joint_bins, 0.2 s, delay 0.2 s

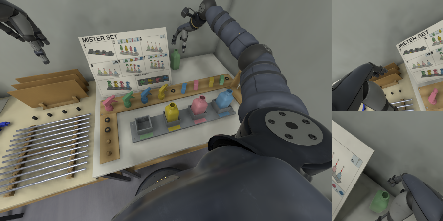R joints 76 55 -58 55 85 -66 2, 675 -467 161, -1 25 -97, 100 -4 -2, 92, tips 15 -7 124, 23 100 125, 6 101 125, -10 40 66, -21 39 59. L joints 101 27 -70 89 67 -97 56, 602 95 334, 0 0 -100, -100 0 0, 96, tips 15 12 123, 21 -106 124, 4 -106 125, -13 -107 122, -28 -104 102. Torso joints 627. Base. Head -31 56. Camera 111 -37 526, 48 -29 -83, -52 -85 0

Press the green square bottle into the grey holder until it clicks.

128 126 128 125 128 128 126 245 128 128 128 128 128 128 128 128 128 128 128 128 128 128 128 128 128 128 127 128 128 128 255 128 128 128 128 128 128 128 128 128 128 128 128 128 128 128 128 128 128 128 128 128
